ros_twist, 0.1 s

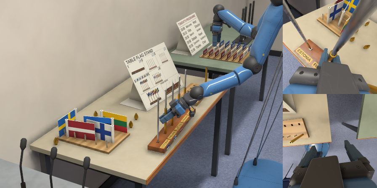R 518 -373 1033, 0 0 -100, 0 -100 0, 94. L 559 556 876, 68 38 -62, 49 -87 0, 17. Base. Camera -108 2367 1865, 36 -84 -40, -92 -39 -1

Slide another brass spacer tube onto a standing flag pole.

right_twist: {linear: {x: 0.000, y: 0.000, z: 0.000}, angular: {x: 0.00, y: 0.00, z: 0.00}}
right_gripper: {position: 0.094}
left_twist: {linear: {x: 0.000, y: 0.000, z: 0.000}, angular: {x: 0.02, y: -0.04, z: 0.00}}
left_gripper: {position: 0.040}
cmd_vel: {linear: {x: 0.000, y: 0.000}, angular: {z: 0.00}}
